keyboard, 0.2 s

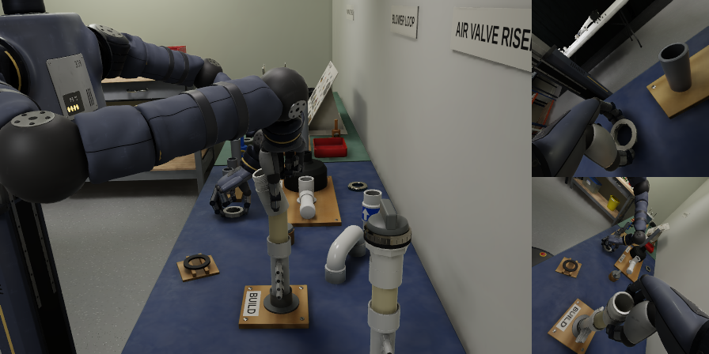R 0 310 744, 1 100 1, -2 -1 100, 25, tips 17 16 124, 16 67 125, 7 45 63, -10 43 57, -22 42 52. L -118 526 1170, 0 100 0, 100 0 1, 47, tips 15 -14 124, 24 -76 125, 6 -75 125, -10 -43 56, -22 -42 50. Base. Camera 540, -2 35 94, 100 5 0

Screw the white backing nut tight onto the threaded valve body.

R> x15 L> d1 x15 thumb 0 0 1
